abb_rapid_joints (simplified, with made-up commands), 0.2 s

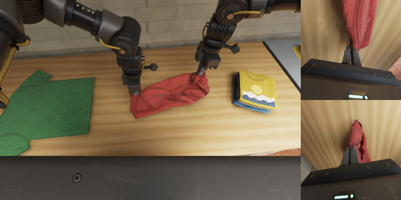R joints 104 27 -115 99 -70 9 64, 536 -221 165, 0 0 -100, -99 -12 0, 3. L joints 102 4 -123 104 -56 5 -77, 468 64 105, 0 0 -100, -99 -11 0, 5. Torso joints 767. Base. Head 0 60. Camera 116 -1 646, 50 0 -87, 0 -100 0
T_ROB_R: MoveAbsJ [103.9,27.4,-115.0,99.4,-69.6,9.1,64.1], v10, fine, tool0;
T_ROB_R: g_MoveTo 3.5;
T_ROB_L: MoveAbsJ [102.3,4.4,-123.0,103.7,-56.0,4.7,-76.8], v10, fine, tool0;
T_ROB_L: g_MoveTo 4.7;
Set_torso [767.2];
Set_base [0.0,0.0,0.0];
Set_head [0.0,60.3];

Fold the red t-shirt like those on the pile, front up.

T_ROB_R: MoveAbsJ [108.8,28.1,-115.0,104.6,-70.8,12.8,68.8], v200, fine, tool0;
T_ROB_R: g_MoveTo 3.4;
T_ROB_L: MoveAbsJ [105.9,5.8,-120.6,107.9,-57.5,7.8,-74.2], v200, fine, tool0;
T_ROB_L: g_MoveTo 4.2;
Set_torso [765.7];
Set_head [-0.2,60.2];
